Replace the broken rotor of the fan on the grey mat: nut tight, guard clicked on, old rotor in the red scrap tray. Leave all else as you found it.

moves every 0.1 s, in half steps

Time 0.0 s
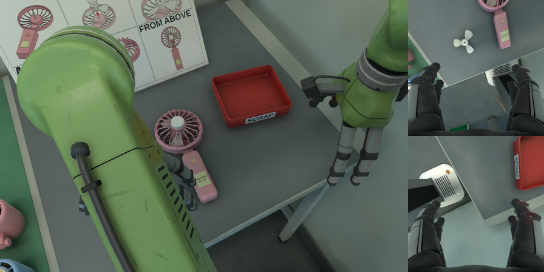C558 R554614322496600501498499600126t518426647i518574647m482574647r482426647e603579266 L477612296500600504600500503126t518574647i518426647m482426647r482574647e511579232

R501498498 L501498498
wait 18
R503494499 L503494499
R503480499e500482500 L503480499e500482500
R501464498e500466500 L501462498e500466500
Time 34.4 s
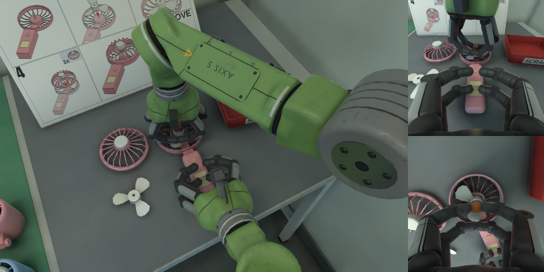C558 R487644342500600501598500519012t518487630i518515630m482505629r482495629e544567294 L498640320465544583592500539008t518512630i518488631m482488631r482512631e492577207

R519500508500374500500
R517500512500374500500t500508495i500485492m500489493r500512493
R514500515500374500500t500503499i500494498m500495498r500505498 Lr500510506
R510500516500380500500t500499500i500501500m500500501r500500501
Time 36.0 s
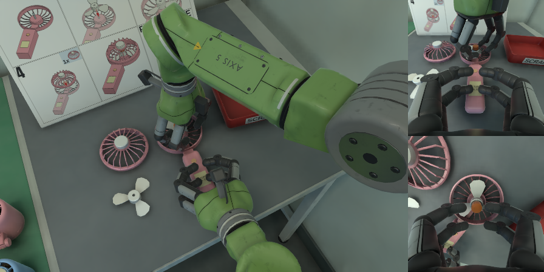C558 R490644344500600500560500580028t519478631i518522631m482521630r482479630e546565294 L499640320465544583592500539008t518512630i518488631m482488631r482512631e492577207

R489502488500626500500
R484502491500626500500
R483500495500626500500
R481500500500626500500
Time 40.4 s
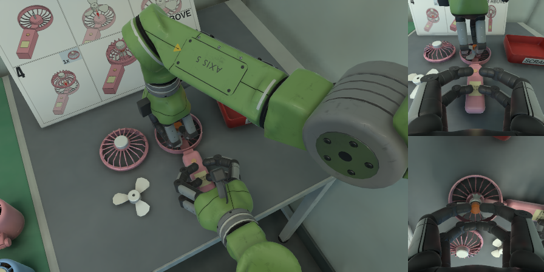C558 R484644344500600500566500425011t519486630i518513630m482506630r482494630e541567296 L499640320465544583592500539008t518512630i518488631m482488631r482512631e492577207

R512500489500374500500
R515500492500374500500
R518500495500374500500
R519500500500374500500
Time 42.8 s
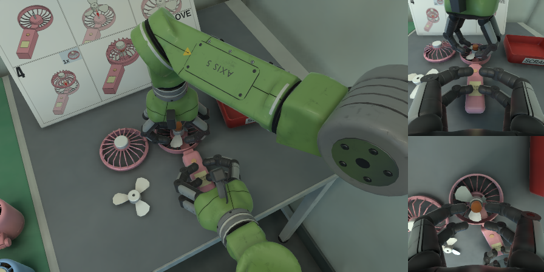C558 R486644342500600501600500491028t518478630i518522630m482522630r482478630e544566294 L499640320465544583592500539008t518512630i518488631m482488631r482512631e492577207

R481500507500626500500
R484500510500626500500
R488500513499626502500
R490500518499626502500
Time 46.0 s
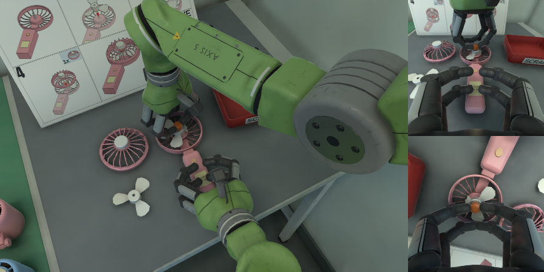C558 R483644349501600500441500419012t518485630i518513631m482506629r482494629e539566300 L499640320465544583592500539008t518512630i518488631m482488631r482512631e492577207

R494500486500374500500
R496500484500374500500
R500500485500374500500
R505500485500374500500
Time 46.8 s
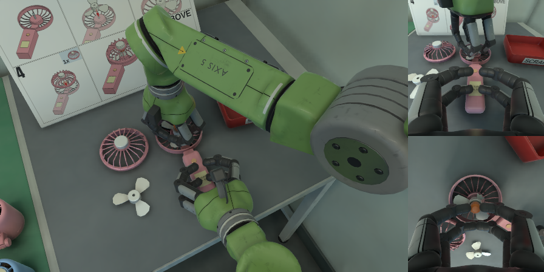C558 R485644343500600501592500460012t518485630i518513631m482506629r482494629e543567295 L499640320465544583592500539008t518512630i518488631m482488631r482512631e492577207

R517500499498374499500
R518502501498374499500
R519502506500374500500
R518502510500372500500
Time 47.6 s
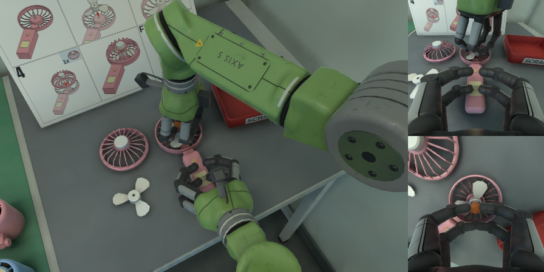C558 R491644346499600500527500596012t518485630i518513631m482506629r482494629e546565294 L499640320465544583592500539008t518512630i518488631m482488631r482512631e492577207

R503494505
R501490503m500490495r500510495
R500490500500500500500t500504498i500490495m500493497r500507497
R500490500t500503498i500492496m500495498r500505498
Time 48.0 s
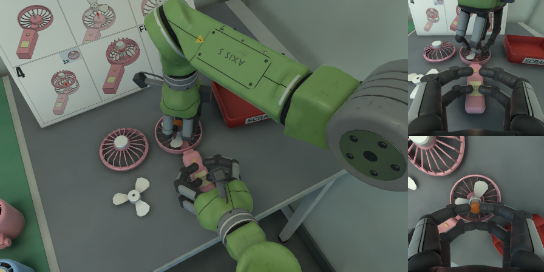C558 R491642346499600500524500597012t518485631i518513631m482506630r482494630e546565294 L499640320465544583592500539008t518512630i518488631m482488631r482512631e492577207

R501492503
R501494503
hold
hold
hold
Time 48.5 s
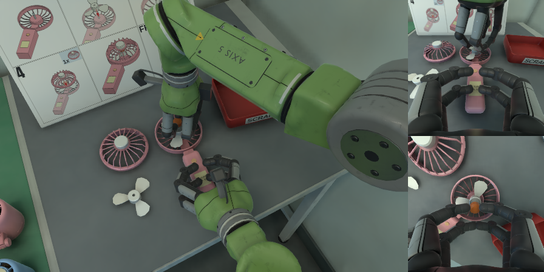C558 R491640346499600500524500597013t518484631i518513631m482506630r482494630e546565294 L499640320465544583592500539008t518512630i518488631m482488631r482512631e492577207

R496498499498508499500
R489494496498520499500
R468492488500536500500
R446494479500548500500
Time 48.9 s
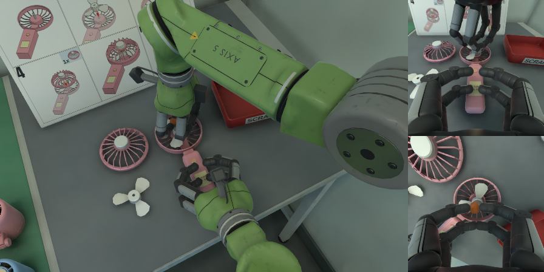C558 R488640345500600500537500593013t518484631i518513631m482506630r482494630e545564295 L499640320465544583592500539008t518512630i518488631m482488631r482512631e492577207

R423496470500556500500m500494497r500506497
R414498465500560500500t500505497i500491495m500493496r500507496
R413500465500560500500t500506497i500490495m500492495r500508495e439474508 Le501504503
R416500468499556502500t500507497i500489494m500491495r500509495
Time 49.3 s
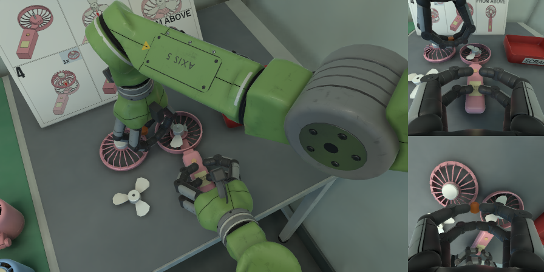C558 R471639338501600500571499570013t518484630i518513631m482506630r482494630e533561296 L499640320465544583592500539008t518512630i518488631m482488631r482512631e492577207

R433502473499544502500t500508496i500487493m500490493r500510493
R455506482499532502500m500489493r500512493
R478510491499518502500
R494510498
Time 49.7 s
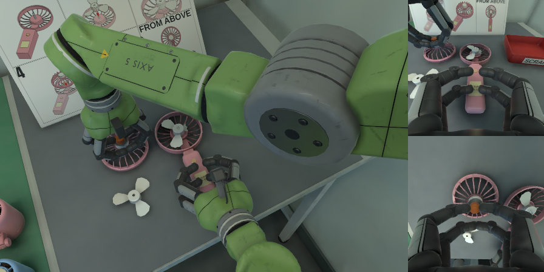C558 R460640333500600500586500551012t518484630i518513630m482506630r482494630e525557297 L499640320465544583592500539008t518512630i518488631m482488631r482512631e492577207

R502510501t501506497i500490495m500492495r500508495 Lr500510506
R503506503t501504499i500493497m500495498r500505498
R501502503t500504498r500505497
Rm500495497
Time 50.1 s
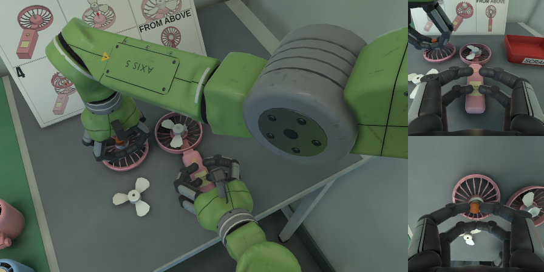C558 R460641333500600500586500551013t519484631i518513631m482506630r482494630e525558297 L499640320465544583592500539008t518512630i518488631m482488631r482512631e492577207

hold
hold
Rt500502499i500497499m500497499r500503499 Lm500499501
Rt501500500i500499500m500500501r500501500
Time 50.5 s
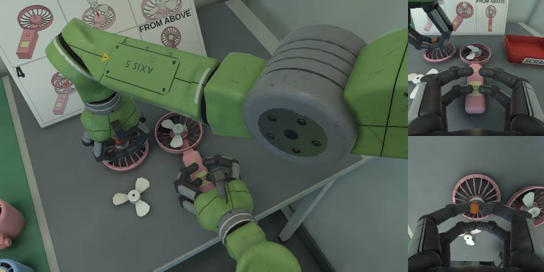C558 R460641333500600500586500551014t519483631i518513631m482507631r482494631e525558297 L499640320465544583592500539008t518512630i518488631m482488630r482512631e492577207

Rt500499500i500501500m500501500r500499500
Rt500498500i500502500m500502500r500498500
Rm500502499r500498499
Rt500497500i500503500m500503500r500497500
Rt500493500i500508500m500512500r500488500
Rt500490501i500511500m500516500r500483500
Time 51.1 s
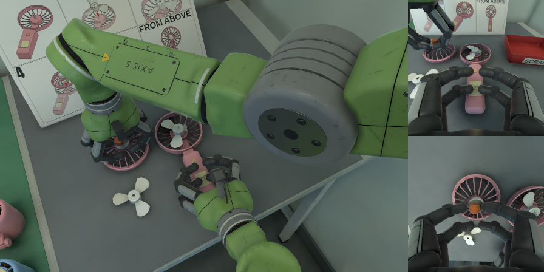C558 R460642333500600500586500551026t518477631i518519631m482514631r482486631e525558297 L499640320465544583592500539008t518512630i518488631m482488630r482512631e492577207

Rt500494501
Rt500499500i500505500
Rt500502499i500501500
hold
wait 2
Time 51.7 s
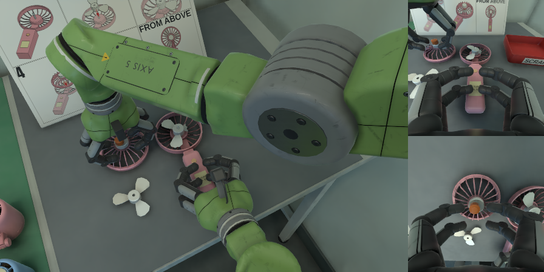C558 R460642333500600500586500551034t518475631i518525631m482525631r482475630e525558297 L499640320465544583592500539008t518512630i518488631m482488630r482512631e492577207

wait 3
R501498503
R503490503
R503480503
R514478509508506500500 Lm500499502
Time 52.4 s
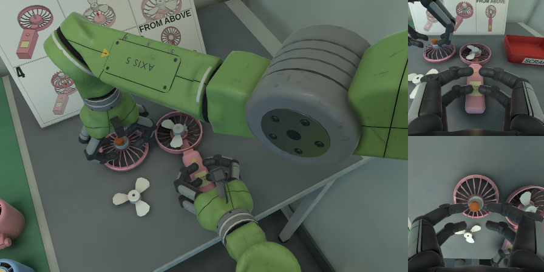C558 R460639334500600500586500550034t518475631i518525631m482525631r482475630e525558297 L499640320465544583592500539008t518512630i518488631m482488630r482512631e492577207

R534480519521518500500
R557484532535532502500
R576486544548542507500
R587492552557548511500
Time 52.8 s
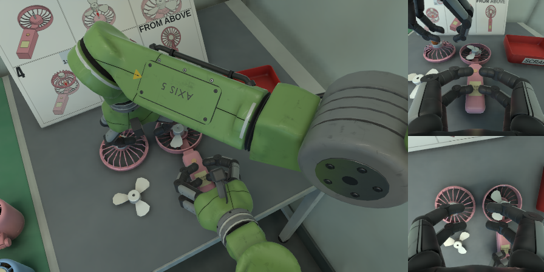C558 R472635341499596527596493527034t518475631i518525631m482525631r482475630e538564290 L499640320465544583592500539008t518512630i518488631m482488631r482512631e492577207

R588494554560548516500
R576500546552540516500
R555510534538528514500
R531516522524516510500
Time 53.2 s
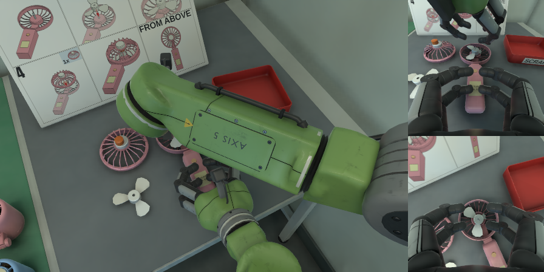C558 R486635350500583556600499501034t518475631i518525631m482525631r482475630e552571281 L499640320465544583592500539008t518512630i518488631m482488631r482512631e492577207

R514516510
R503510505
hold
hold
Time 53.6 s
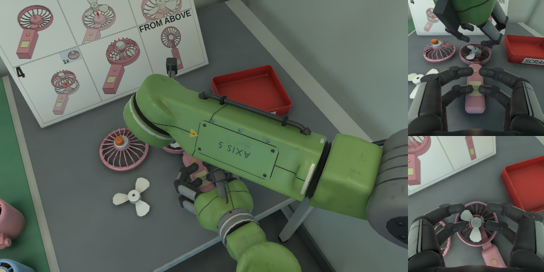C558 R487637351500581558600500500034t518475631i518525631m482525631r482475630e554572280 L499640320465544583592500539008t518512630i518488631m482488631r482512631e492577207

hold
R502508501
R502516501501498498500
R501524503501496498500
R501528503500496500500
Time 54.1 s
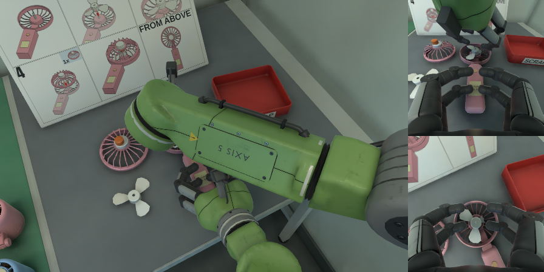C558 R487639351500581559600499501034t518475631i518525631m482525631r482475630e553572281 L499640320465544583592500539008t518512630i518488631m482488631r482512631e492577207

R502528501
R502520501t500504500i500497500m500497500r500503500 Lr500509506
R501514503t500506500i500495500m500495500r500505500
R501510503i500495500m500495500
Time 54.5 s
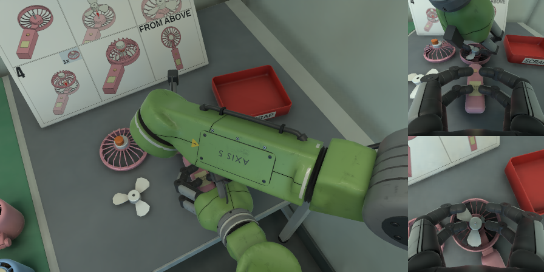C558 R487644351499581559600500502029t518478631i518523631m482523631r482477630e553573281 L499640320465544583592500539008t518512630i518488631m482488631r482512631e492577207

Rt500503500i500495500m500495500r500505500
Rt500502500i500495500m500495500r500505500
Rt500502500
Rt500503500r500500501
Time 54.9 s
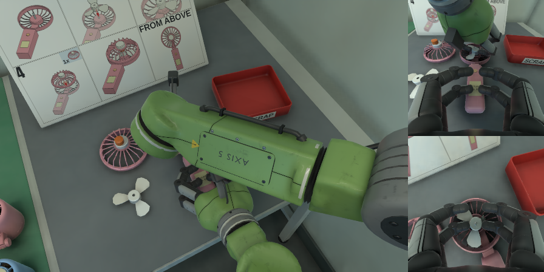C558 R487644351499581559600500502020t518482631i518517631m482518631r482482631e553573281 L499640320465544583592500539008t518512630i518488631m482488631r482512631e492577207

Rt500500499i500496498m500496498r500504498
Rt500505496i500488493m500487493r500513493
Rt500510493i500481488m500480488r500520488 Lm500500501
Ri500485491 Lr500510505
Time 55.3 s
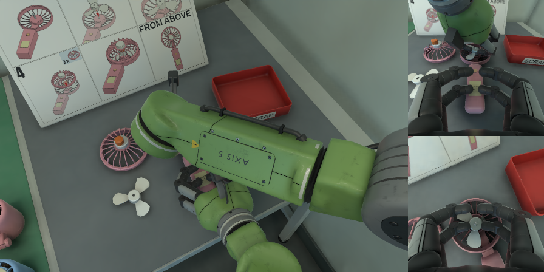C558 R487644351499581559600500502003t518487627i518506625m482516630r482483630e553573281 L499640320465544583592500539008t518512630i518488631m482488631r482512631e492577207

Rt500497504i500510506m500500501r500501501
R499500502t500494505i500513508r500502501
R499494502r500502501
R501486503m500499500 L497518495
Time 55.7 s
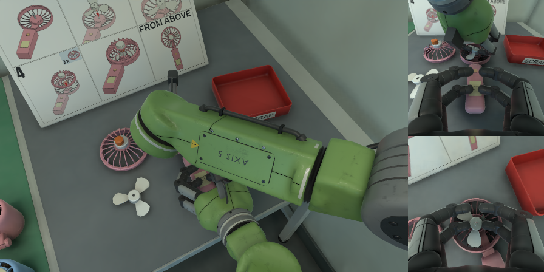C558 R487644351499581559600500502012t518485630i518513629m482517631r482482631e553573281 L499640320465544583592500539008t518512630i518488631m482488631r482512631e492577207

R501476503 L499510496
R501468503r500504499 L499500497r500509505
R502462501m500498499 L499488497m500499501
R504458501 L494476498498498499500t500503500i500497500m500496500r500510504
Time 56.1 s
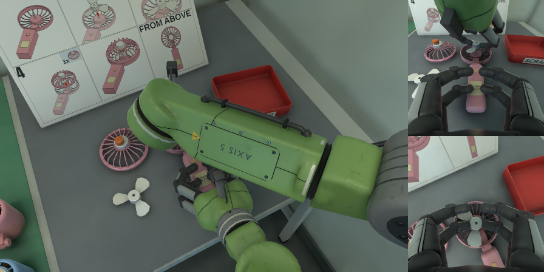C558 R487638352499581558600500502016t518484630i518516630m482518632r482483632e555572280 L498639320465545582592500539008t518512630i518488631m482488632r482518634e492577206

R515462507 L476474495493492496500t500509500i500492500m500491499r500508499
R533472516500504500500m500497498r500504498 L451482489488486490500t500513502i500487500m500487499r500506496
R561486533502510501500m500496498 L426492483481478486500t500510501r500503495
R585500549502514501500 L408500480476472484500m500494500r500501497
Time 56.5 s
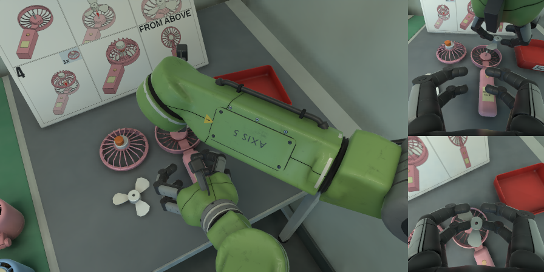C558 R493632355500581559600500499016t518484630i518516630m482518631r482483631e558572279 L489636318461554575588498547030t518524632i518477631m482477631r482525632e491575203

R601508558501516498500m500496498r500504498 L401502480474470484500t500502499r500500499
R605510560501516498500m500495498 L401504480475470486500
R607510560503516499500r500505498 L415506482478474489500
R606512558502516501500 L433510486482478490500
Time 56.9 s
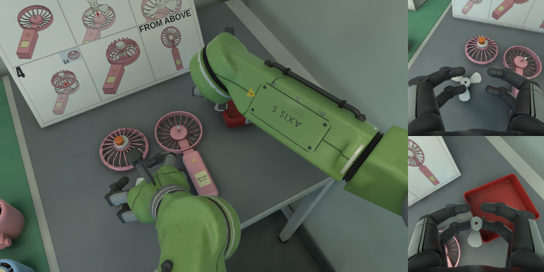C558 R514634368507581558599500488016t518484630i518516630m482518631r482483631e564572278 L469637314455569556577499564035t518526631i518475631m482475631r482525631e493574204

R595510552502516501500m500494498 L461508490489486495500
R581510544503514499500 L483506495
R550508528r500505497
R524506511501504498500 L501500498500498500500
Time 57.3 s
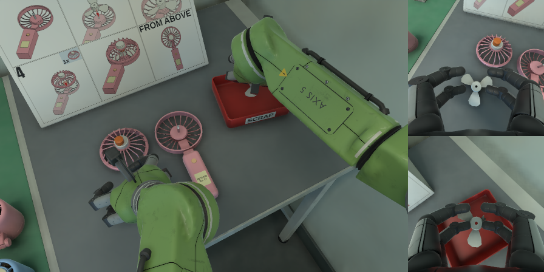C558 R530636377512581558598500480016t518484630i518516630m482517631r482483631e566573278 L464639313453573550573500568035t518526631i518475631m482475631r482525631e493573207

R508504502m500494497
L501500498
Rm500493497
hold
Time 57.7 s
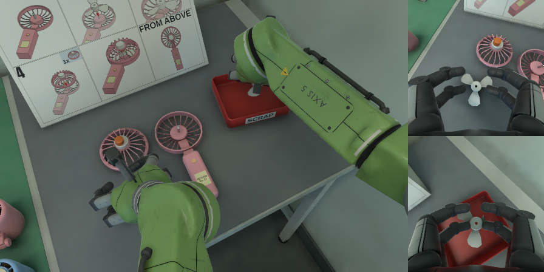C558 R531637378513581557598500479016t518484630i518516630m482517631r482483631e565573278 L464639313453573549573500569035t518526631i518475631m482475631r482525631e493573207

Rr500506497
R501498498
R499496496
Rm500493497
Rr500507498
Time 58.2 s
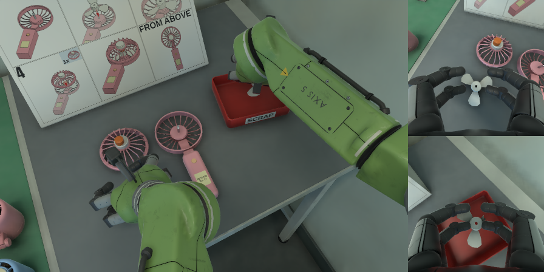C558 R531636377513581558598500479016t518484630i518516630m482517631r482483630e566573278 L464639313453573549573500569035t518526631i518475631m482475631r482525631e493573207

hold
R501498498
Rr500507497
Rm500492497
hold
R501502498r500508497 L500502500
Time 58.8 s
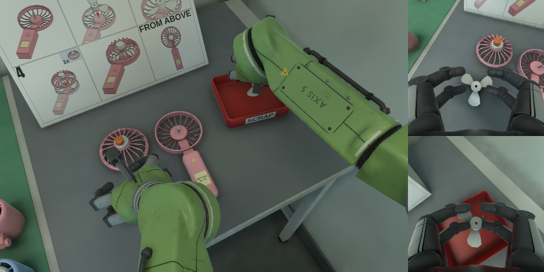C558 R531636377513581558598500479016t518484630i518516630m482517631r482483631e566573278 L464639313453573549573500569035t518526631i518475631m482475631r482525631e493573207

R501508498 L499510502
R501518498r500508496 L497518501500498500500
R501526498 L497526503500496500500
R501530496 L497528503
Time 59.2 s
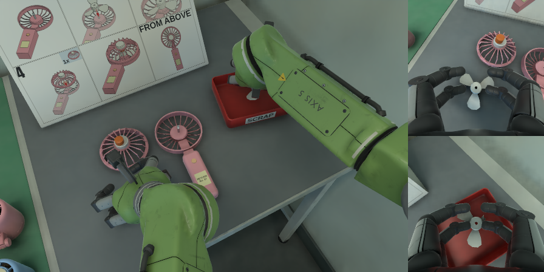C558 R531641377513581557598500479016t518484630i518516630m482517631r482483631e565573279 L463643314452573548571500570035t518526631i518475631m482475631r482525631e493574209

R501530496r500508496 L499524502
R501524498m500492496 L501516498t500494500i500505500m500505500r500495500
R501518496 L501510498
R501512496t500495500i500506500m500498497r500502497 Lt500495500i500505500m500505500r500495500
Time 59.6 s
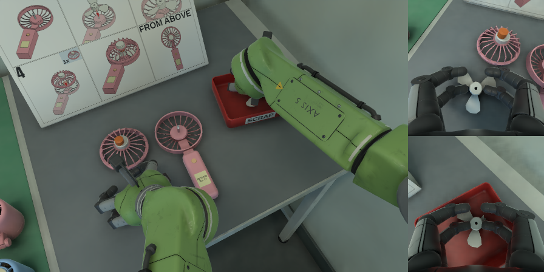C558 R531645377513581557598500479016t518484630i518516630m482517631r482483631e565574279 L463647314452573548571500570026t518520631i518478631m482479631r482522631e493575211

R501508498t500492500i500508500m500501497r500499497 L501502498t500497500i500505500m500505500r500495500
Rm500502497r500497497 Li500505500m500505500r500495500
Rt500497500m500503498r500497498 L501500498t500498500
Rm500504500r500496500 Lt500497500m500500499r500500501
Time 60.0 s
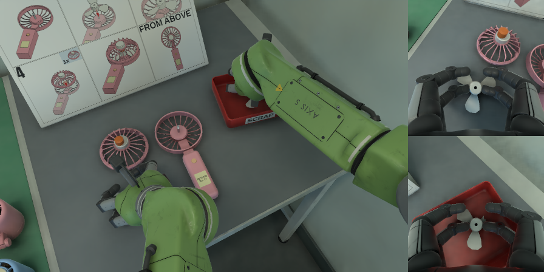C558 R531646377513581558598500479031t518476631i518523631m482519628r482480628e565574280 L463647314452573548571500570019t518518631i518483631m482482631r482518631e493575211

Rm500504502r500496502 Lt500497498i500507497m500508496r500493497
Rm500504502 Lt500492494i500515491m500517490r500484491
Rm500502502r500498502 Lt500489492i500520487m500522487r500478487
Lt500504502i500494503m500501500r500499501
